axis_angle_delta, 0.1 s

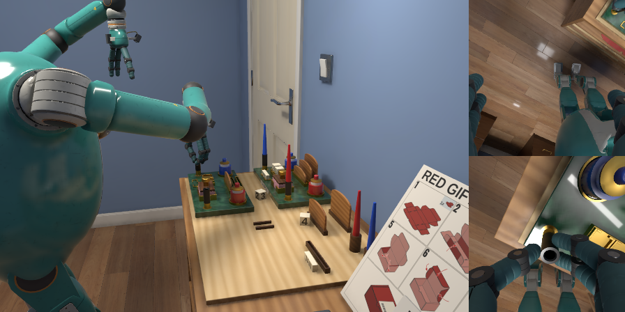R 500 29 90, 0 0 -100, 8 -100 0, 11, tips 0 -15 145, 12 13 146, -12 14 146. L 358 253 384, 0 -1 -100, 0 -100 1, 126, tips 0 75 145, 12 -74 147, -12 -74 147. Base. Camera -181 -1047 507, 59 75 -31, 78 -62 -3

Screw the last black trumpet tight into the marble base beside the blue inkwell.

right position: -0.1 0.0 -0.1; rotation: 0.00 0.00 1.00 27.5; gripper: 1.9; thumb: 0.0 -0.5 0.0; index: 0.0 0.5 0.0; middle: 0.0 0.5 0.0
left position: 0.0 0.0 0.0
base: 0.0 0.0 0.0
